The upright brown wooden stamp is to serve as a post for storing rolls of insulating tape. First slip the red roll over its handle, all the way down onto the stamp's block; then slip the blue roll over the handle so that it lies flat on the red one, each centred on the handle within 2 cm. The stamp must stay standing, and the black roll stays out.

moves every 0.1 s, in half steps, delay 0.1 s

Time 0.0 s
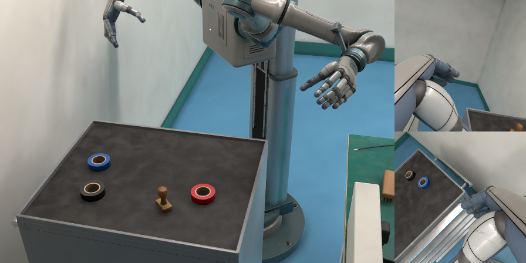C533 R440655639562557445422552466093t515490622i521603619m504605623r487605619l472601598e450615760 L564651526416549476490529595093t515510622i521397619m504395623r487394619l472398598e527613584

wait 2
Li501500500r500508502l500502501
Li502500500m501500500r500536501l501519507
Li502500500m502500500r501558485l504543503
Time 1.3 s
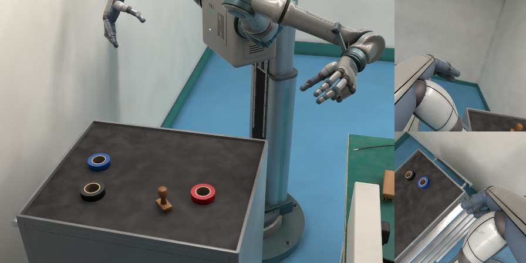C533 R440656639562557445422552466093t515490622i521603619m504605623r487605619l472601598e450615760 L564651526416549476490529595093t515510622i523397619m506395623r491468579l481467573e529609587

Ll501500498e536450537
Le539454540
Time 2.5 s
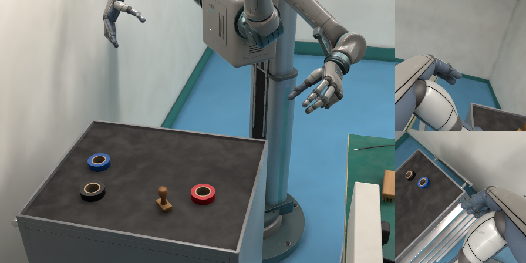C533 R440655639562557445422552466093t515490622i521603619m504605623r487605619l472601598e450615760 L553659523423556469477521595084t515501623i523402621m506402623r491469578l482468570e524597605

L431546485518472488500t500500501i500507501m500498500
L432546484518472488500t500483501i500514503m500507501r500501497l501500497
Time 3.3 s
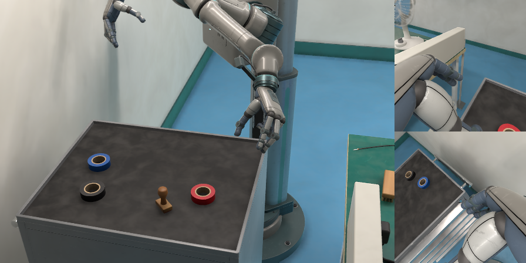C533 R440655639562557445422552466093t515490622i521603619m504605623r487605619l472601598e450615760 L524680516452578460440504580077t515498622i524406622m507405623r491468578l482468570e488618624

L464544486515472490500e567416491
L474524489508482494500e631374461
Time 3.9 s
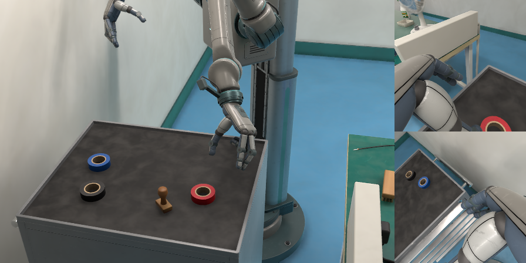C533 R440655639562557445422552466093t515490622i521603619m504605623r487605619l472601598e450615760 L511689512465585460427501568078t515498622i524406622m507405623r491468578l482468570e518595614

L463528490510484492500e503516459
L448540486515478490500e488532447
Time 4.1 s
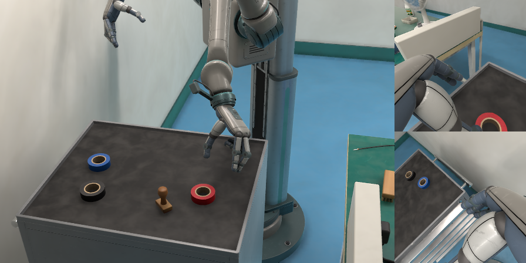C533 R440655639562557445422552466093t515490622i521603619m504605623r487605619l472601598e450615760 L508691512469587461423501564078t515498622i524406622m507405623r491468578l482468570e518596610

L446540485515478492500e481538449
L458532488510482492500e481534462
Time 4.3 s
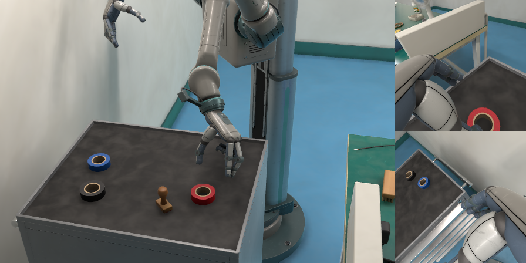C533 R440655639562557445422552466093t515490622i521603619m504605623r487605619l472601598e450615760 L502696510475590464418500557078t515498622i524406622m507405623r491468578l482468570e516600604

L476518496505490495500e489522478
Le498508493
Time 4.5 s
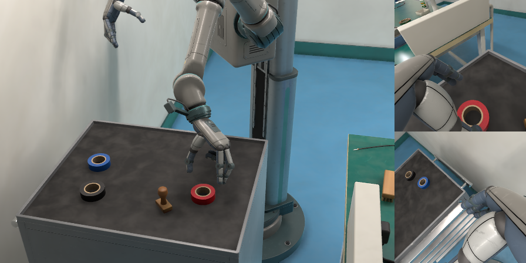C533 R440656639562557445422552466093t515490622i521603619m504605623r487605619l472601598e450615760 L498699509480592466415501552078t515498622i524406622m507405623r491468578l482468570e515603602

hold
hold
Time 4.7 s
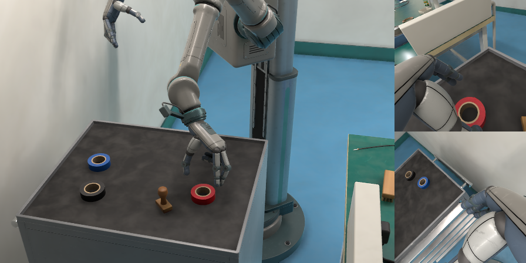C533 R440656639562557445422552466093t515490622i521603619m504605623r487605619l472601598e450615760 L498699509480592466414500552078t515498622i524406622m507405623r491468578l482468570e515603602

L501516498
L500532500
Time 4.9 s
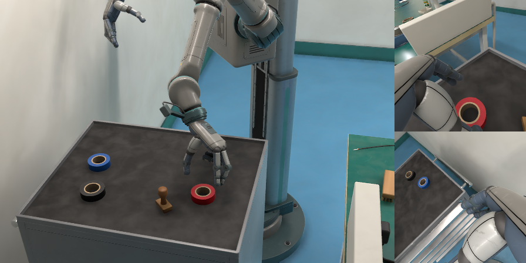C533 R440655639562557445422552466093t515490622i521603619m504605623r487605619l472601598e450615760 L498699509480592466414500552078t515498622i524406622m507405623r491468578l482468570e514604601

L502542501501500502500
L502544501t500494500i500506501m500506500e474522495
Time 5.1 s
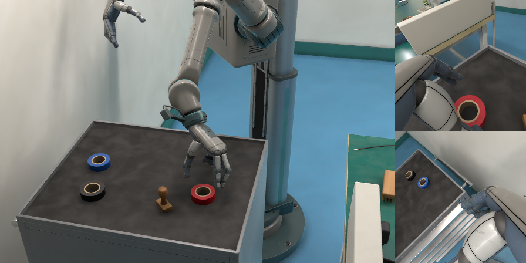C533 R440655639562557445422552466093t515490622i521603619m504605623r487605619l472601598e450615760 L498704509480592466415500552078t515498622i524406622m507405623r491468578l482468570e512606600

L500538500t500488500i500512501m500512500e469524500
L498526501i500511501m500512500e475518501
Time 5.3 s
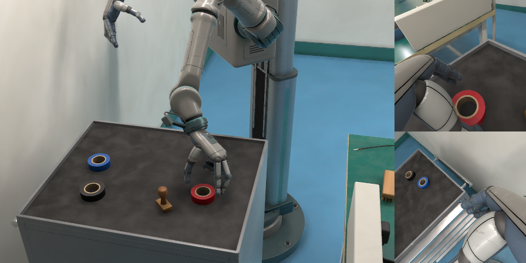C533 R440655639562557445422552466093t515490622i521603619m504605623r487605619l472601598e450615760 L498709509479592467414499552071t515495622i524410623m507409623r491468578l482468570e509609600

L500514500t500492500i500511500m500512500
Lt500498500i500499500m500505500
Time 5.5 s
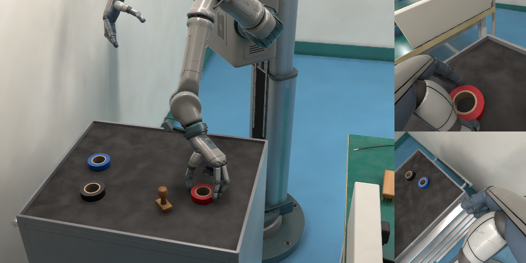C533 R440655639562557445422552466093t515490622i521603619m504605623r487605619l472601598e450615760 L498711509479592467414499552057t515489622i524417623m507417623r491468578l482468570e507610600

Lt500499499i500501500m499502499r500501499
Lt500489499i499504500m499504499r500501496l501500497
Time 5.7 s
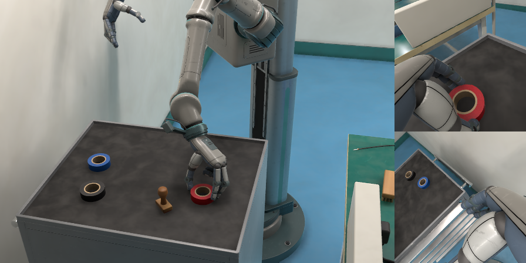C533 R440655639562557445422552466093t515490622i521603619m504605623r487605619l472601598e450615760 L498711509479592466414499552058t515490623i524417623m507418623r491468578l482468570e507610600

Lt501482498i499509500m499508498l502501496
Lt501484498m500508499r500501496
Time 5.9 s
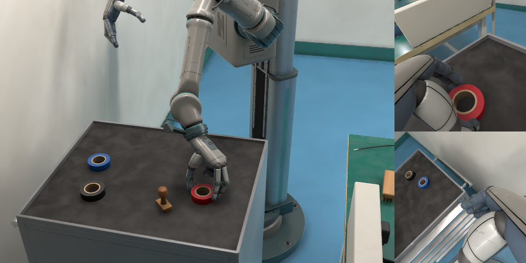C533 R440656639562557445422552466093t515490622i521603619m504605623r487605619l472601598e450615760 L498711509479592466414499552056t515489622i523418623m506418623r492469576l482468568e507610600

Lt501481497i499513499m500512498r500501496l502501496
Lt500481497r500501496l501501496
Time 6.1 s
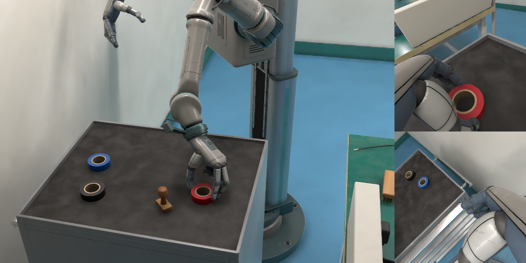C533 R440655639562557445422552466093t515490622i521603619m504605623r487605619l472601598e450615760 L498711509479592466414499552055t516488622i523418623m506418623r492469575l483469566e507610600

Lm500512498r500501496l501501496
Lt500480496i499511499m500511498r500501496l501500496
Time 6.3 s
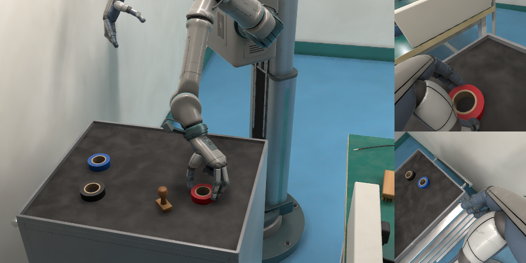C533 R440655639562557445422552466093t515490622i521603619m504605623r487605619l472601598e450615760 L498711509479592466414499552054t515489622i524420623m506420623r492470572l483470563e507610600

L500498500r500501496
L496484499r500501496
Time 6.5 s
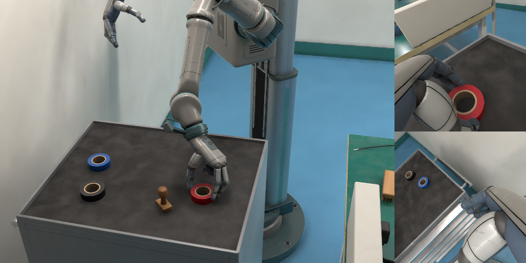C533 R440655639562557445422552466093t515490622i521603619m504605623r487605619l472601598e450615760 L498711509479592467414499552054t515489622i524419623m506419623r492471570l484470561e507610600

L491466495r500501496l500500498
L478446490500502500500
